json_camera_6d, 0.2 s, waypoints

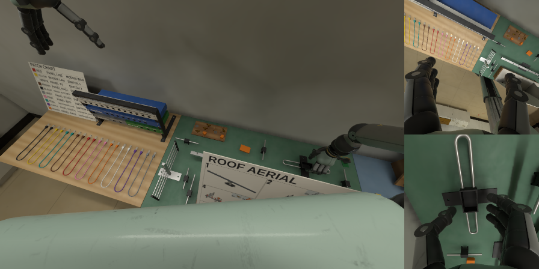R 589 158 809, 1 52 85, -25 82 -51, 58, tips 0 -39 145, 23 36 147, 0 37 147, -23 36 147. L -364 -254 418, 0 52 85, 100 -6 4, 126, tips 0 76 145, 23 -74 147, 0 -74 147, -23 -74 147. Base. Camera 845, 0 -52 -85
{"right": {"position": [0.589, 0.158, 0.809], "rotation": [0.968, 0.212, -0.137, -0.252, 0.825, -0.506], "gripper": 0.058, "thumb": [0.000, -0.039, 0.145], "index": [0.023, 0.036, 0.147], "middle": [0.000, 0.037, 0.147], "ring": [-0.023, 0.036, 0.147]}, "left": {"position": [-0.364, -0.254, 0.418], "rotation": [-0.067, -0.851, 0.521, 0.998, -0.057, 0.035], "gripper": 0.126, "thumb": [0.000, 0.076, 0.145], "index": [0.023, -0.074, 0.147], "middle": [0.000, -0.074, 0.147], "ring": [-0.023, -0.074, 0.147]}, "base": [0.000, 0.000, 0.000]}

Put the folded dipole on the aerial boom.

{"right": {"position": [0.589, 0.164, 0.821], "rotation": [0.969, 0.211, -0.130, -0.248, 0.827, -0.504], "gripper": 0.057, "thumb": [0.000, -0.038, 0.145], "index": [0.023, 0.037, 0.147], "middle": [0.000, 0.036, 0.147], "ring": [-0.023, 0.037, 0.147]}, "left": {"position": [-0.364, -0.254, 0.418], "rotation": [-0.067, -0.852, 0.520, 0.998, -0.057, 0.035], "gripper": 0.126, "thumb": [0.000, 0.076, 0.145], "index": [0.023, -0.074, 0.147], "middle": [0.000, -0.074, 0.147], "ring": [-0.023, -0.074, 0.147]}, "base": [0.000, 0.000, 0.000]}
